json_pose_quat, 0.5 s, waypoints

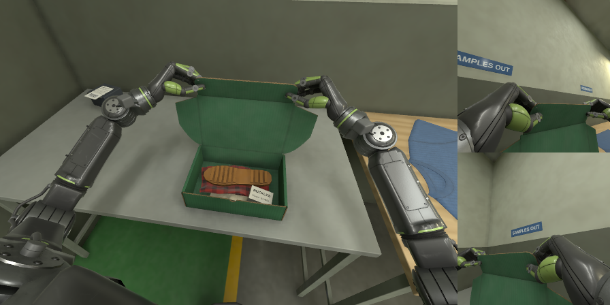R 607 49 324, 13 95 -28, 65 14 75, 0, tips 18 41 123, 22 55 127, 5 50 125, -12 47 120, -27 49 110. L 557 288 332, 50 -81 -29, -65 -13 -75, 0, tips 19 -38 124, 22 -52 126, 4 -47 123, -11 -44 120, -28 -49 110. Base. Head 21 46. Camera 96 30 597, 65 25 -72, 36 -93 0
{"right": {"position": [0.607, 0.049, 0.324], "rotation": [0.160, -0.314, -0.737, -0.576], "gripper": 0.000, "thumb": [0.018, 0.041, 0.123], "index": [0.022, 0.055, 0.127], "middle": [0.005, 0.050, 0.125], "ring": [-0.012, 0.047, 0.120], "little": [-0.027, 0.049, 0.110]}, "left": {"position": [0.557, 0.288, 0.332], "rotation": [0.034, 0.461, -0.657, 0.595], "gripper": 0.000, "thumb": [0.019, -0.038, 0.124], "index": [0.022, -0.052, 0.126], "middle": [0.004, -0.047, 0.123], "ring": [-0.011, -0.044, 0.120], "little": [-0.028, -0.049, 0.110]}, "base": [0.000, 0.000, 0.000], "head": [0.365, 0.799]}

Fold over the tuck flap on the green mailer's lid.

{"right": {"position": [0.608, 0.050, 0.316], "rotation": [0.095, -0.255, -0.736, -0.619], "thumb": [0.013, 0.066, 0.111], "index": [0.019, 0.031, 0.115], "middle": [0.005, 0.045, 0.122], "ring": [-0.012, 0.046, 0.119]}, "left": {"position": [0.560, 0.288, 0.323], "rotation": [-0.039, 0.405, -0.668, 0.624], "thumb": [0.013, -0.066, 0.111], "index": [0.019, -0.029, 0.116], "middle": [0.004, -0.045, 0.122]}}
